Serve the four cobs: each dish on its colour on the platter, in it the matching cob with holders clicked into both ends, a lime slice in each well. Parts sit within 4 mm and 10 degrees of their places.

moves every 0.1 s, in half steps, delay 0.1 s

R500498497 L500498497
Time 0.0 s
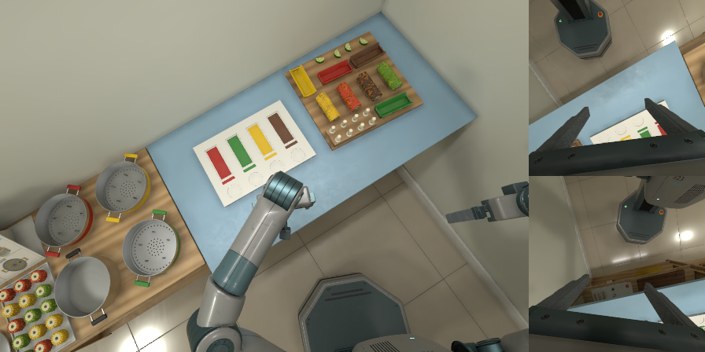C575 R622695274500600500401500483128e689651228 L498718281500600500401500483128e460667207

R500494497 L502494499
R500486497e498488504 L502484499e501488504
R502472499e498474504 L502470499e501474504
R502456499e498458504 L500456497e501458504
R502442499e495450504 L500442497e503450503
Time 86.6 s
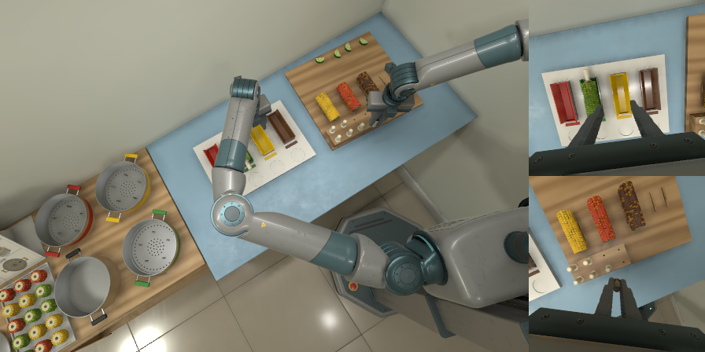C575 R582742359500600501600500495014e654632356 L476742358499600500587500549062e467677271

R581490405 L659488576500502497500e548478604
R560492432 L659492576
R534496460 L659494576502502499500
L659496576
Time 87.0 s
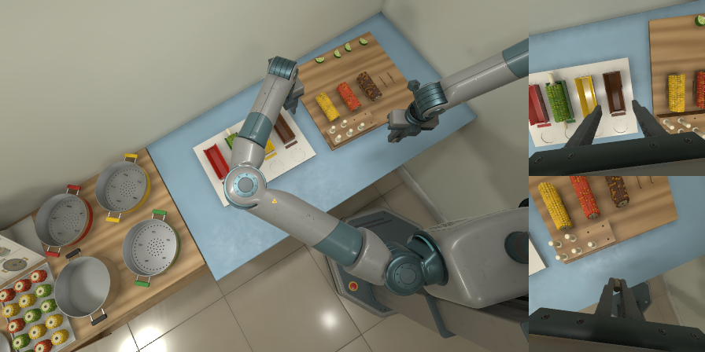C575 R594740344500600501600500495014e662622350 L502740371500600500587500549070e474673288

L659498576500502500500
L659498576e590490615
L661498574502502499500e597488611
L661498574502502499500
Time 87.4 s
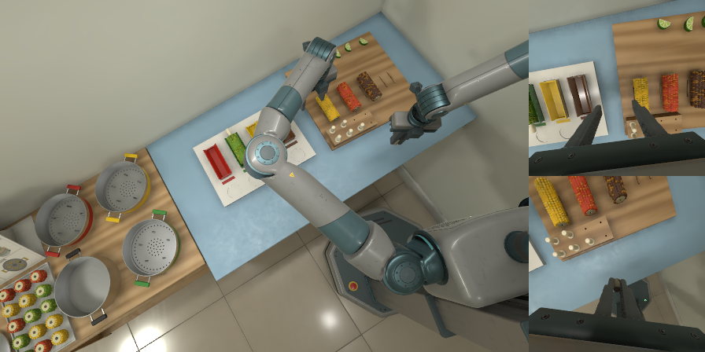C575 R595740343500600500600500495014e663621349 L528740384500600499588501548070e487671306

L661500574
L659504576502502499500
L659512576
L658522574503502500500
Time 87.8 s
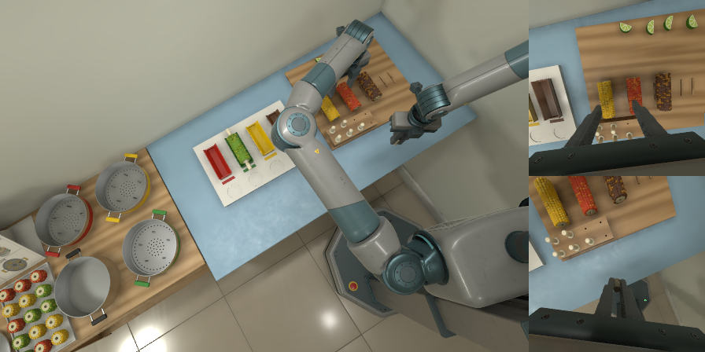C575 R595740343500600500600500495014e663621349 L554741397500600499588500547070e505670324

L650532571
L639536564503502500500
L609534551
L577526536
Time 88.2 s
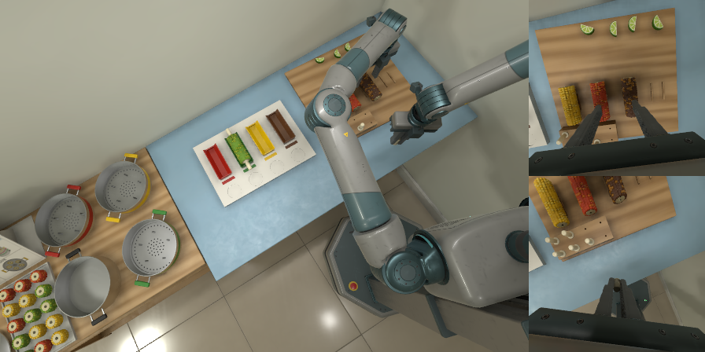C575 R595740343500600500600500495014e663621349 L579746408500600499589500546070e527673338

L541514520
hold
hold
hold
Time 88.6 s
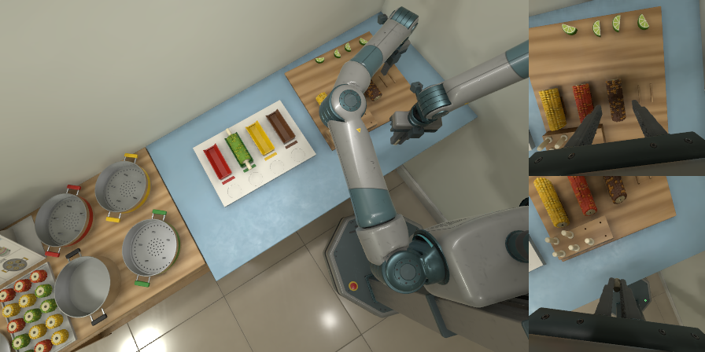C575 R595740343500600500600500495014e663621349 L586749412500600500589500546070e538676342

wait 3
L500498497
L497498497
hold
hold
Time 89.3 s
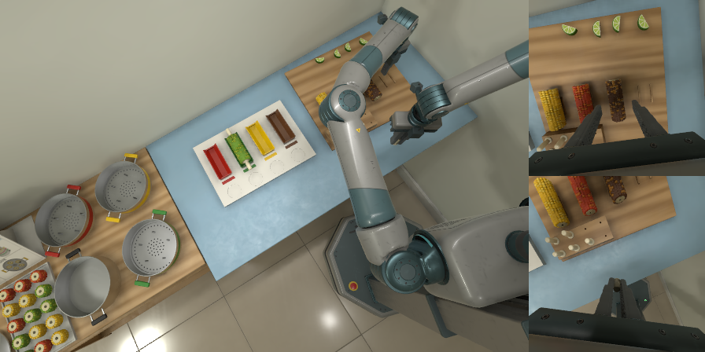C575 R595740343500600500600500495014e663621349 L586749412500600500589500546070e537676342

hold
hold
L503516497500504500500
L503534497500508500500
L503558497498508501500
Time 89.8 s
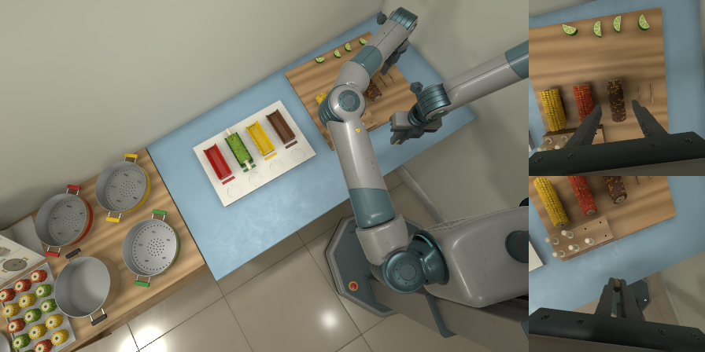C575 R595740343500600500600500495014e663621349 L586749412500600500589500545070e537677342

L502568499500506500500
L500568497
L500556497
L500536497
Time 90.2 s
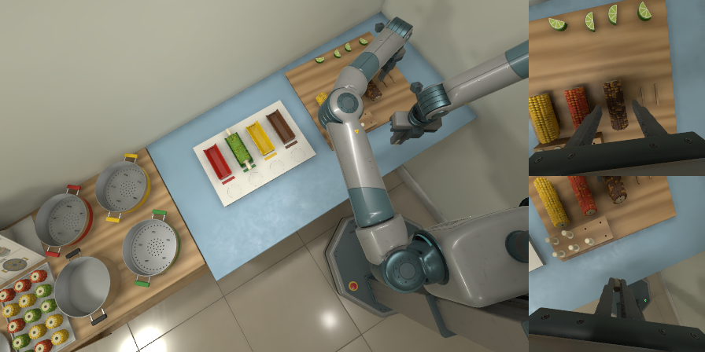C575 R595740343500600500600500495014e663621349 L586760412500600500591500542070e537683343

hold
hold
hold
L500498497500500500463
